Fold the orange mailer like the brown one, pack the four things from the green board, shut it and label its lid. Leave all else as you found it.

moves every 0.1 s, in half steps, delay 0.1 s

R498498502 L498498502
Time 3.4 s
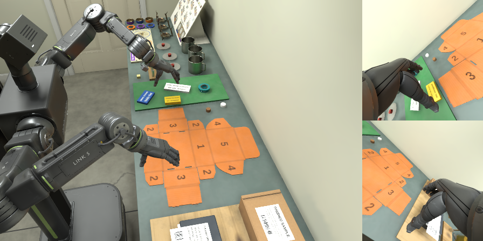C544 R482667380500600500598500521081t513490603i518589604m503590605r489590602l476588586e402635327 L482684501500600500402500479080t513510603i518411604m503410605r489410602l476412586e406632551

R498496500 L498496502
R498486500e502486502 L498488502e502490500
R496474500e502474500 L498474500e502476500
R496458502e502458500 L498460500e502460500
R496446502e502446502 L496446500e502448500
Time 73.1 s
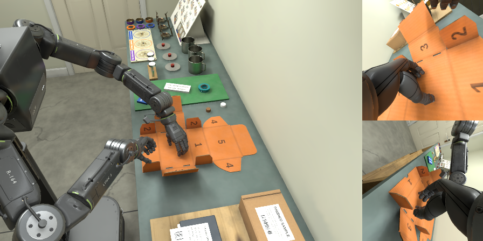C544 R468700411550586508484500599025t513520604i517557605m504558605r490558602l476560592e423648318 L491720438501600499440501580054t512495604i517427606m503428605r490426602l477426592e422660503

R498558502t501510498i500494499m500497500 Lm500493501
Rt500501500i500499500m500499500
R502514500t499498500i500502500m499500500 Lt501497501m500493501
Rt499497501i500500501m500498500r500497500l500497500 Li501498499m500492501
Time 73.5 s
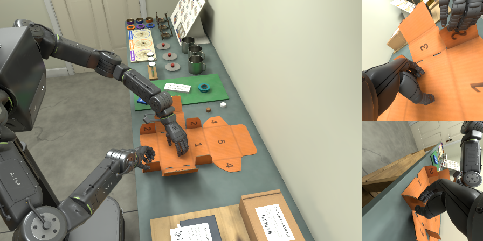C544 R467710411550586508484500599013t513528603i517552605m504555605r490558602l476559592e422652320 L491720438501600499439501580055t512495604i517427606m503428605r490426602l477426592e422661503

Rt500502501i500496500m500495500r500494500l500495500
Rl500495500
Rt500504500i500494500m500495500r500494500l501495500 Li499500500
Rt500505500i500495500m500495500r500494500l501495500 Li499501501
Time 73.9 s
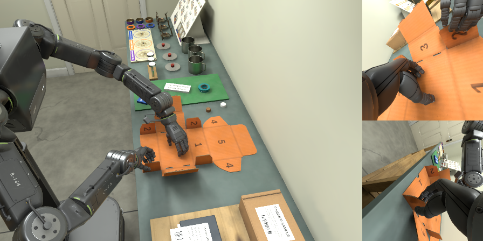C544 R467711410550586508484500599013t513526605i517551605m504552605r490553602l476555592e422652320 L491720438500600500439500580056t513495604i518425605m503428605r490426602l477426592e423660503

Ri500495500m500495500r500494500l500495500
Rt500504500i500494500m500495500r500494500l500495500 Li500502500m500491502
Rt500505500i500495500m500495500r500495500l500495500 Lt501496501
R504500502m500496500l500495500
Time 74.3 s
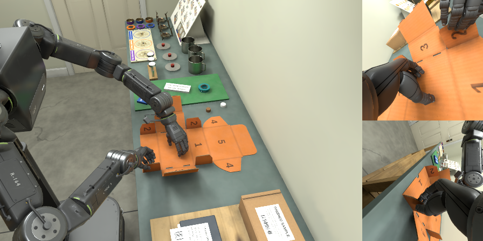C544 R467711411550586508484500599003t513530605i517546606m504546605r490546603l477549592e422652320 L491720438500600499440501580056t513495605i518425606m503427605r490426602l477426592e423660503

R516492507t500508497i500494498m500499499r500495499l500493500 Li500502500
R529484513t501517493i499490496m500498498 Li500501500
R541478514t502524488i499487493m500496496 Lt501496500m499491501
R549478512t502523489r501496498 Li500499500
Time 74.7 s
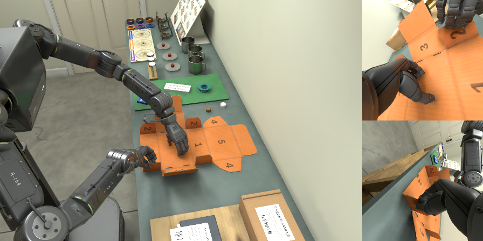C544 R468710411550586508484500599000t513532605i518543606m504544605r489542603l476542592e423652320 L491720438500600500439500580055t512495605i518427605m503427605r490426602l477426592e423660503

R554484510t502523489i499486494m500494497r501495497l500499500
R558490509t501521490i497485494r501496498 Lt501496500
R558498509 Lm500491502
R560504509i502484493m501492496
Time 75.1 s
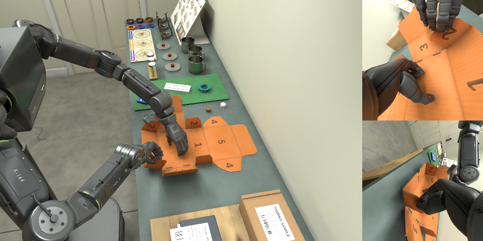C544 R475707413549587508484500599000t514534604i514544606m502545605r490538601l476540592e427651323 L491720438500600500439500580055t512494605i517427605m503426605r490426602l477426592e423660503

R558512509
R558520507t500520491 Lm500492502
R554526508
R552532506 Lt502497500
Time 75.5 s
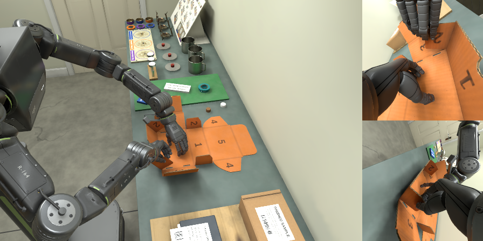C544 R482707414549587509484500599000t514534604i517544606m502544605r490537601l476540592e431650327 L491720438501600499439501580055t512494604i518427605m503426605r490426602l477426592e422660503

R548538506
R542540504
R530532505
R520522501 Lt502497501
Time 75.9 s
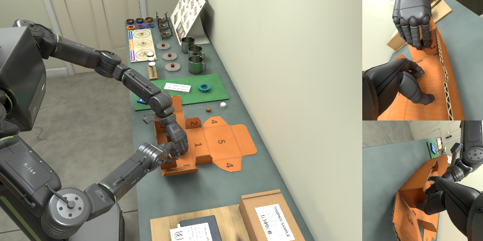C544 R489711416549587509484500599000t513534604i517543606m502544605r490538601l476540592e433652331 L491720438501600499440501580055t512494604i518427605m503427605r490426602l477426592e422661503

hold
hold
Lm501493501
hold
L500530500500500502500t503499501
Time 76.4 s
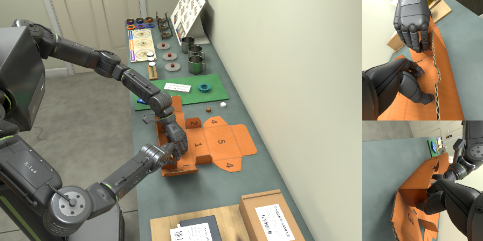C544 R490712416550586509484499599000t513534604i517543606m502544605r490538601l476540592e434652333 L491720438501600499439501580054t512493604i518427605m503426605r490426602l477426592e422660503

Lm501494501
Rt499521491i499486494m502493497
Rt499516494i500489496m501495498
Rt500505498i499496498m500498499 Lm501494501
Rt500499500i497500500m499500500r500501500 Lt504499500
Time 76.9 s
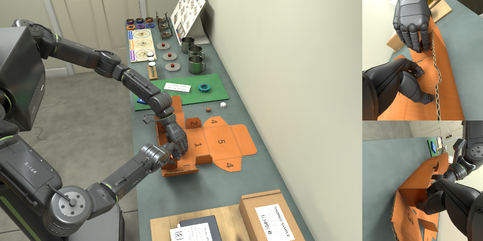C544 R490712416550586509484499599000t514534604i520543606m503544605r490538601l476540592e434652333 L491720438501600500439501579055t512494605i518427605m503426605r490426602l477426592e423660503

R510512500t500499500i498501500m499501500r500502500l500502500 Lm501495501
Rt500498500i499502500m500502500r500503500l500503500
R504502500t500498500i500502500m500503500r500503500l499503500
R504494500t500500499i500502499m500502499r500501500l500501500
